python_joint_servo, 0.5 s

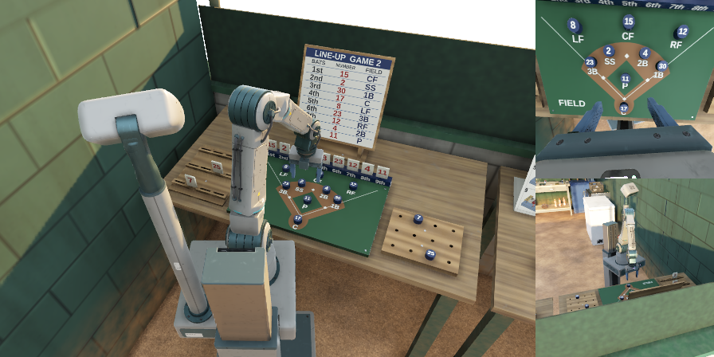R joints 9 13 -20 126 7 42 -20, 400 -172 979, 1 0 -100, -23 -97 0, 80. Torso joints 526. Base. Camera -600 -130 1990, 70 7 -71, 4 -100 -5
arm.servo_j([0.159, 0.231, -0.345, 2.195, 0.121, 0.726, -0.349])
arm.gripper.move(0.080)
torso.move(0.526)
base.move(0.000, 0.000, 0.000)

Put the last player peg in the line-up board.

arm.servo_j([0.155, 0.223, -0.347, 2.195, 0.115, 0.737, -0.341])
